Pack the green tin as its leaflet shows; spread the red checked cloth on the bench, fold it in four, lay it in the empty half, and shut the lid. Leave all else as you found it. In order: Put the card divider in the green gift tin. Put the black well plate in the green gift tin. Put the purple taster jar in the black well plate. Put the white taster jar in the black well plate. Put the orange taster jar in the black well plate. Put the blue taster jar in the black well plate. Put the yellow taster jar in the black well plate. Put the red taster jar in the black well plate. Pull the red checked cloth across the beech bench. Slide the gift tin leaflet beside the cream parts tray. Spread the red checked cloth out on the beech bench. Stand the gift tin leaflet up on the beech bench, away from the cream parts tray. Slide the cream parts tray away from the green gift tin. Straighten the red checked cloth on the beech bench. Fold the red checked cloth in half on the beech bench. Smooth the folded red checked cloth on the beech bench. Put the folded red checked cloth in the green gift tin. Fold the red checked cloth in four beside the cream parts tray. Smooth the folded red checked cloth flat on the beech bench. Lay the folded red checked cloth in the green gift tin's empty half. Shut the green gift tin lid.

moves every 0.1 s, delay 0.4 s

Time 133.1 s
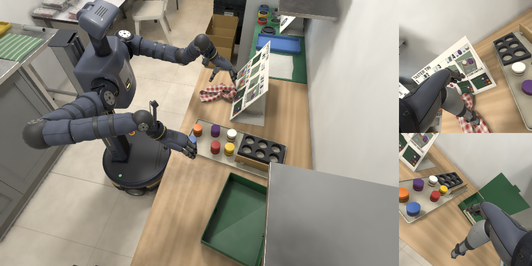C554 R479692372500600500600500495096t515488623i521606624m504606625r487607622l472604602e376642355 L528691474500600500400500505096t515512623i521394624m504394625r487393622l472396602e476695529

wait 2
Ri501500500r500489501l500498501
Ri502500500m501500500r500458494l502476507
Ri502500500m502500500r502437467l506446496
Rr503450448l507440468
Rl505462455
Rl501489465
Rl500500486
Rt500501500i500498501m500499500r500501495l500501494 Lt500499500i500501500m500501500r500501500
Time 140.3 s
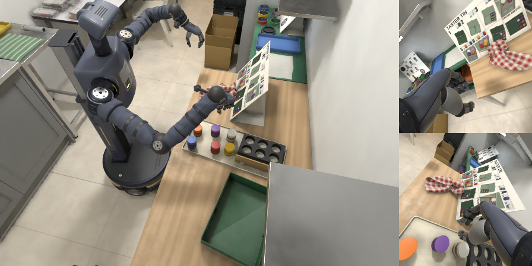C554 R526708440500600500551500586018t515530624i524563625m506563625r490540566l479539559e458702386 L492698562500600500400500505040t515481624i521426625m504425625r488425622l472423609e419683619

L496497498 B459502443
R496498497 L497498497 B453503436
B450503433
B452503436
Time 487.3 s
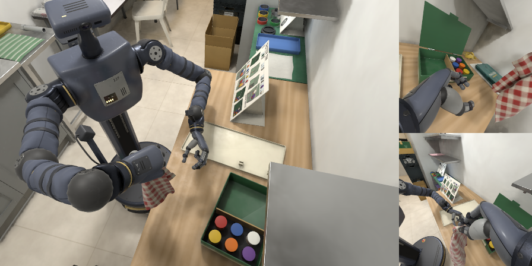C554 R464631330479582554591496540000t515541625i525549625m506548626r490543556l478542551e392633323 L489706365447542427419500559036t515479625i524427625m507428625r490460566l479461560e504703493

hold
hold
hold
hold
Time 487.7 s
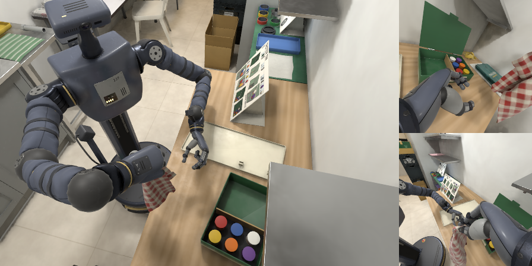C554 R464631330479582554591496541000t515541625i525549625m506548626r490543556l478542551e392633323 L489706365447542427419500559036t515479625i524427625m507428625r490460566l479461560e504703493

hold
hold
hold
L498499491498502501500
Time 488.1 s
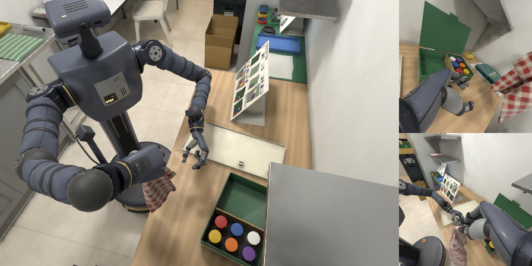C554 R464631330479582554591496541000t515541625i525549625m506548626r490543556l478542551e392633323 L489706365447542427419500559036t515479625i524427625m507428625r490460566l479461560e504703493

L496499482496505503500
L494499471495509505500
L493499464494511506500
L491498463494510506500e513490465
L488497467495508505500e510491467
L486496474496505503500e503497472
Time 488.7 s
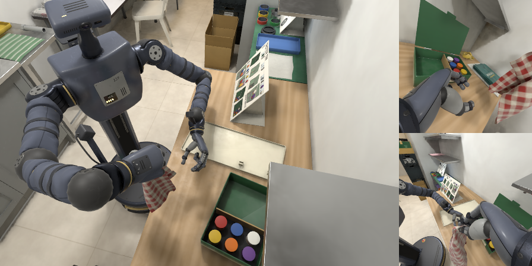C554 R464631330479582554591496541000t515541625i525549625m506548626r490543556l478542551e392633323 L488706362443539428421500562036t515479625i524427625m507428625r490460566l479461560e504703490

L484497479498503502500
L483497482
L484496484
L485497486
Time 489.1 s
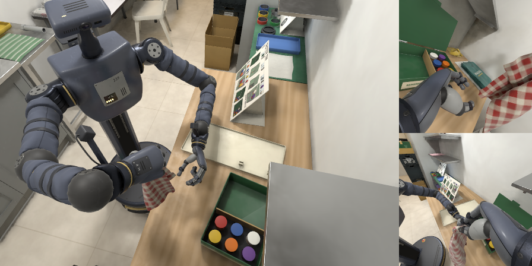C554 R464631330479582554591496541000t515541625i525549625m506548626r490543556l478542551e392633323 L484705347430528434431499572036t515479625i524427625m507428625r490460566l479461560e510700476

L487498488
L492499493
hold
hold
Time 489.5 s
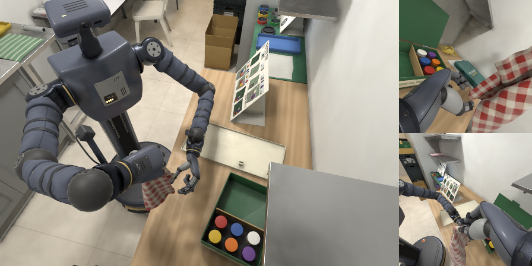C554 R464631330479582554591496541000t515541625i525549625m506548626r490543556l478542551e392633323 L477703339428526435433500574036t515479625i524427625m507428625r490460566l479461560e507703467

hold
hold
hold
hold
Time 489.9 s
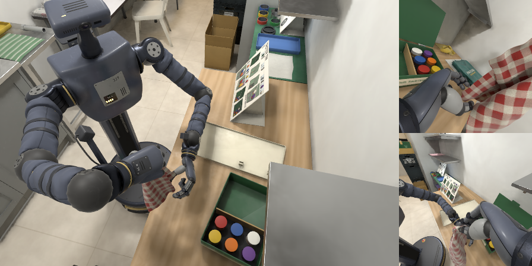C554 R464631330479582554591496541000t515541625i525549625m506548626r490543556l478542551e392633323 L473703335428526435433499574036t515479625i524427625m507428625r490460566l479461560e504705463

hold
hold
hold
Lt500496500i500502500m500503500
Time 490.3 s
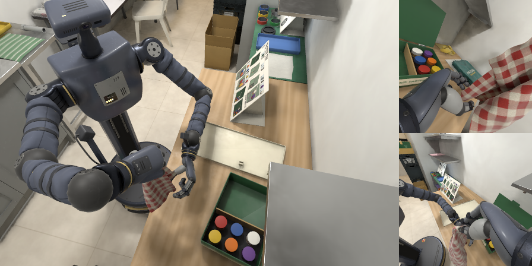C554 R464631330479582554591496541000t515541625i525549625m506548626r490543556l478542551e392633323 L473703335428526435433500574036t515479625i524427625m507428625r490460566l479461560e504705463

Lt500494500i500504500m500505500
hold
Lt500495500i500504500m500505500
Lt500495500i500504500m500505500
Lt500495500i500504500m500505500
Lt500496500i500504500m500505500
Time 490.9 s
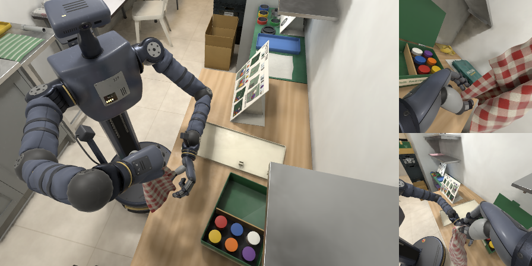C554 R464631330479582554591496541000t515541625i525549625m506548626r490543556l478542551e392633323 L473703335428526435433500574029t515475625i524430625m507431625r490460566l479461560e504705463

Lt500495500i500504500m500505500
Lt500495500i500504500m500505500
Lt500495500i500504500m500505500
Lt500495500i500504500m500505500
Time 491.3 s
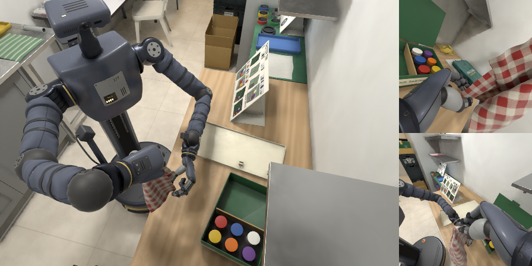C554 R464631330479582554591496541000t515541625i525549625m506548626r490543556l478542551e392633323 L473703335428526435433500574017t515469625i524435625m507437625r490460566l479461560e504705463

Lt499495500i500504500m500505500
Lt499495500i500504500m500505500
Lt500494500i500504500m500505500
Lt500494499i500504500m500506499
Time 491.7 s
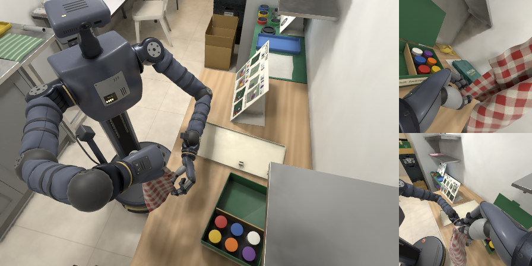C554 R464631330479582554591496541000t515541625i525549625m506548626r490543556l478542551e392633323 L473703335428526435433500574006t516463625i524440625m507444625r490460566l479461560e504705463

Lt500493499i500505500m499506499
Lt500497499i500505500m499503499
Li500506499
Li500506498
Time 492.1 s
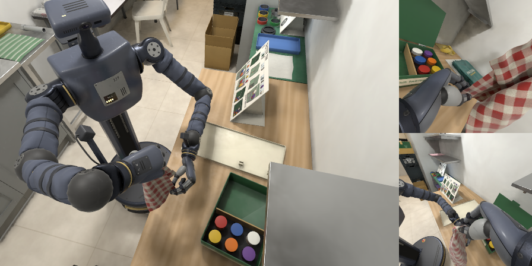C554 R464631330479582554591496541000t515541625i525549625m506548626r490543556l478542551e392633323 L473703335428526435433500574000t515460626i524444625m507447627r490460566l479461560e504705463

Lt501488496i498504498m500507496l500500499
Lt502480492i497506497m499511494r500500497l500500497
Lt503473489i496509496m498513493l501500497
Lr500500497
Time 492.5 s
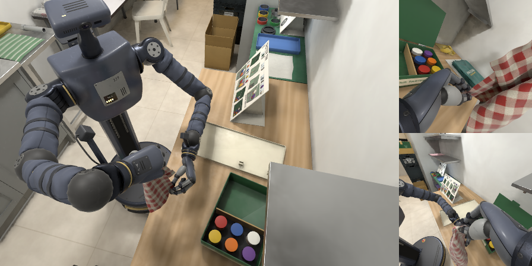C554 R464631330479582554591496541000t515541625i525549625m506548626r490543556l478542551e392633323 L473703335428526435433500574000t515461626i525449626m506448627r490460566l479461560e504705463

Lr500500497l501499498
Ll501500498
Lr500500497l500500498
Lr500500497l500500498
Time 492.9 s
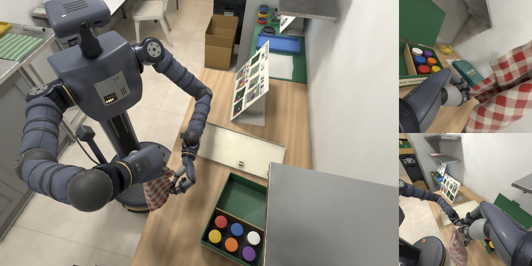C554 R464631330479582554591496541000t515541625i525549625m506548626r490543556l478542551e392633323 L473703335428526435433500574000t514459625i523449625m507449626r490460563l479461557e504705463

Ll500500498
Lr500499497l500499498
Ll500499498
hold
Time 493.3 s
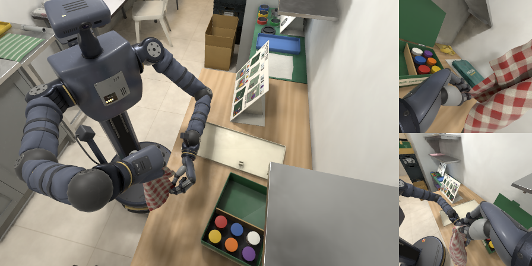C554 R464631330479582554591496541000t515541625i525549625m506548626r490543556l478542551e392633323 L473703335428526435433500574000t514459625i523449625m507449626r490460560l479461554e504705463

Lr499499499l500499499
hold
Lr500498499
hold
hold
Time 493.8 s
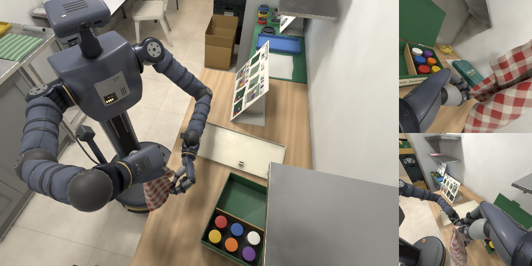C554 R464631330479582554591496540000t515541625i525549625m506548626r490543556l478542551e392633323 L473703335428526435433500574000t514459625i523449625m507449626r490458556l478459551e504705463

hold
R498500500 L499499502
R490502497 L492496508
R480504495 L484493515
R469507492 L477490522
R461509490e464512487 L473488526
R459512489499499500500 L472487528500500499500
R461516490498498499500 L473488529502500498500e491509514
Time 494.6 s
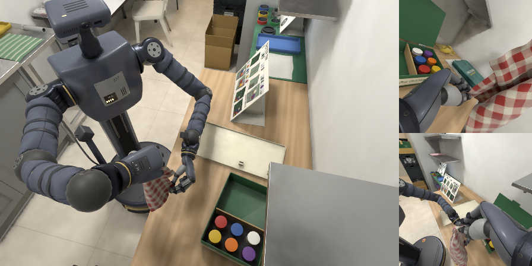C554 R463631330479582554591496541000t515541625i525549625m506548626r490543556l478542551e391634322 L472702337428526435433500574000t514459625i523449625m507449626r490457556l478459551e503706464

R466521490497497497500 L476491528507499495500e497503508
R470526489495496496500 L480493527512499493500e502498500
R475530489493494495500 L484496523514499491500e507494491
R480535490492493494500 L488498519515499490500
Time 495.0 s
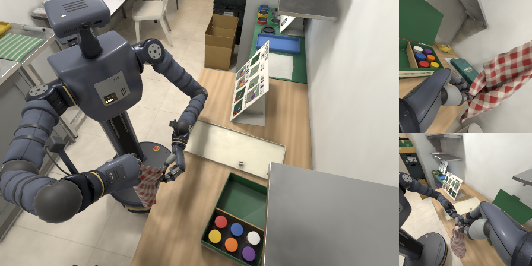C554 R448635326479582553591496541000t515541625i525549625m506548626r490543556l478542551e377639317 L462698347429527435433500574000t514459625i523449625m507449626r490457556l478459551e497712471

R487538491491492493500 L492500517516499489500
R492539491490492492500 L493501515517499489500
R494540492489491492500 L495502513517499489500
R494541492489491492500e483513502 L495502512517499489500
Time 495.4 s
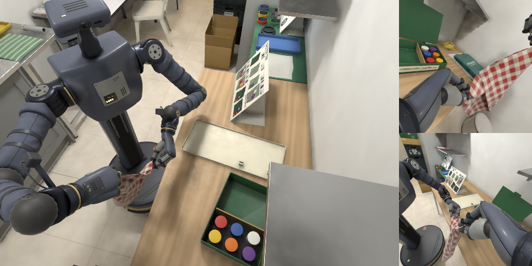C554 R434646321482587546588494546000t515541625i525549625m506548626r490543556l478542551e363646315 L453695359433542439431495572000t514459625i523449625m507450626r490457556l478459551e497712471

R495541493490491492500 L495502511517499489500
R495541493490492492500 L496503510517498489500
R495542492489492491500 L497504510516498489500e503480464
R495541492489491491500 L497504509516499489500e508471466
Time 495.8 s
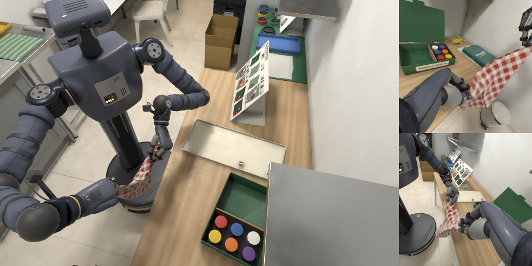C554 R430663316487594531581492558000t515541625i525549625m506548626r490543556l478542551e355655315 L450696366443565450428490569000t514459625i523449625m507450626r490457556l478459551e501708461

R495541493489491492500 L497504509517499490500e509467467
R495539493490492492500 L497503509516499490500e507466468
R495532494492494493500 L498503507513499492500e508465475
R497523496494495495500 L499502505509499494500e509467483
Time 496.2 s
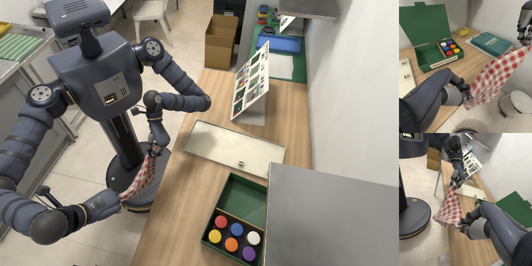C554 R428682313496599515572493569000t516542625i525549625m506548626r490543556l478542551e348661317 L449698371456583466424486563000t514459625i523449625m507450626r490457556l478459551e502702446

R499511498 L500501503505499497500e506479491
R500503500
R500500500499500500500
hold
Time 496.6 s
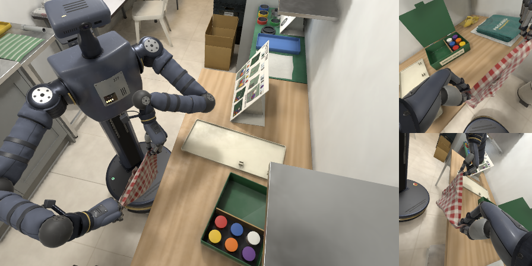C554 R427698309507600501563495577000t516542625i525549625m506548626r490543556l478542551e341666319 L449701376469594485421483559000t514459625i523448626m507450626r490457556l478459551e506687434

hold
hold
hold
hold
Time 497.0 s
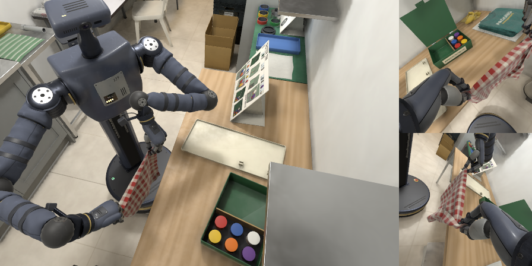C554 R427701308509600498561496579000t516542625i525549625m506548626r490543556l478542551e340667319 L449701377471595489420483557000t515459625i523448626m507450626r490457556l478459551e508682431

hold
hold
hold
hold
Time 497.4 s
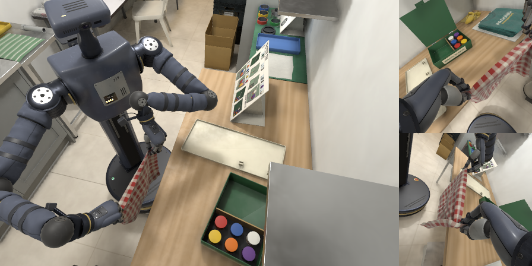C554 R426701308509600497561497579000t516542625i525549625m506548626r490543556l478542551e340667319 L449701376471595489420482557000t515459625i523448626m507450626r490457556l478459551e508682431

hold
hold
hold
hold
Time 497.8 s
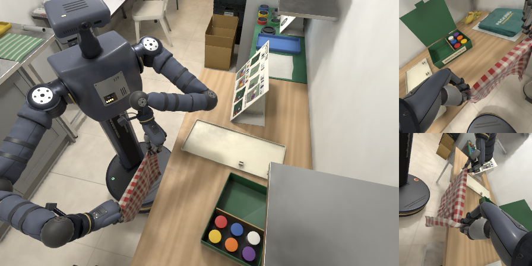C554 R426701308509600497561497579000t516542625i525549625m506548626r490543556l478542551e340667319 L449701376471595489420482557000t515459625i523448626m507450626r490457556l478459551e508682431

hold
hold
hold
hold
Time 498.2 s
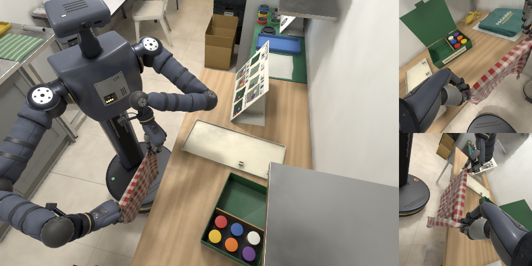C554 R426701308509600497561497579000t516542625i525549625m506548626r490543556l478542551e340667319 L449701376471595489420482557000t515459625i523448626m507450626r490457556l478459551e508682431

hold
hold
hold
hold
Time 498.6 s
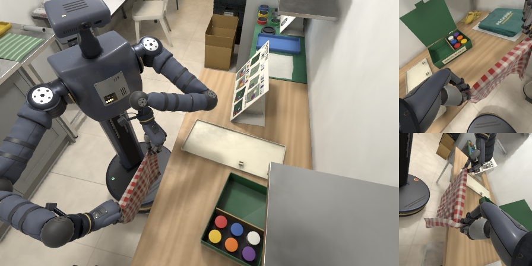C554 R426701308509600497561497579000t516542625i525549625m506548626r490543556l478542551e340667319 L449701376471595489420482557000t515459625i523448626m507450626r490457556l478459551e508682431

hold
hold
hold
hold
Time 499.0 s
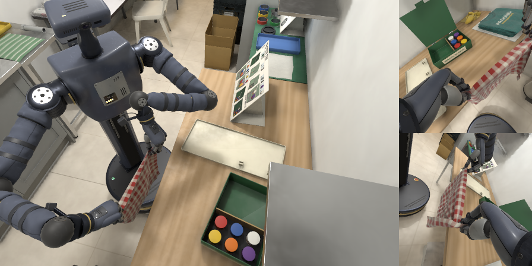C554 R426701308509600497561497579000t516542625i525549625m506548626r490543556l478542551e340667319 L449701376471595489420482557000t515459625i523448626m507450626r490457556l478459551e508682431

hold
hold
hold
hold
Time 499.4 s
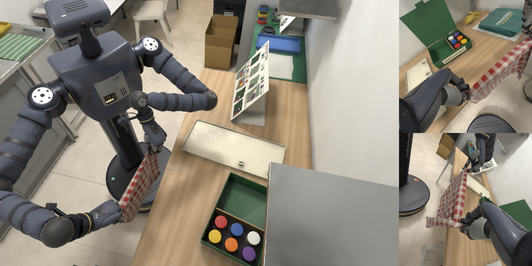C554 R426701308509600497561497579000t516542625i525549625m506548626r490543556l478542551e340667319 L449701376471595489420482557000t515459625i523448626m507450626r490457556l478459551e508682431

R501500501499497500500 L501501500500500499500e502496500
R502501501497493500500 L502502500e504492500
R503503501495489499500 L503502500500499499500e506491501
R504504501493486499500 L503503500e505491501
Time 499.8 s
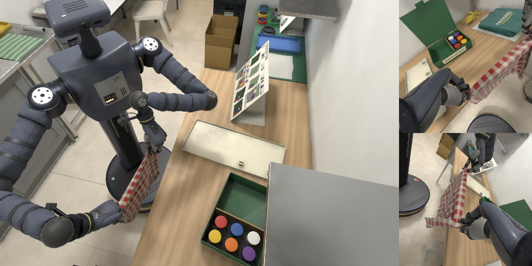C554 R426701308509600497561497579000t516542625i525549625m506548626r490543556l478542551e340667319 L449701376471595489420482557000t515459625i523448626m507450626r490457556l478459551e508682431

R504504501492484500500 L503503499500499499500e505491501
R504504501492484500500 L504504500500499498500e504492501
R504504501492484499500 L505504500500498498500e504491501
R504505502492484499500 L504505500e503491501
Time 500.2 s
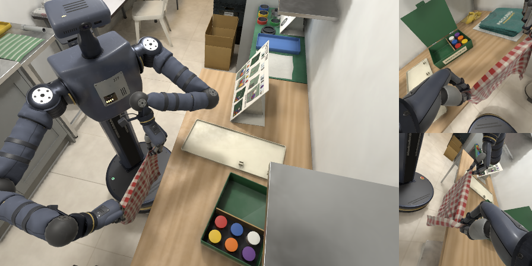C554 R427702308510599493551500586000t515542624i525549625m506548626r490543556l478542551e342668319 L449702376473595489419484557000t515459625i523448626m507450626r490457556l478459551e509680431

R503505502492484499500 L504505500500498498500i498511495e505491501
R503504501492484500500 L505505500e503492501
R504504501492484500500 L505505500500498498500e504492501
R504505501492484500500 L505505500e502490500
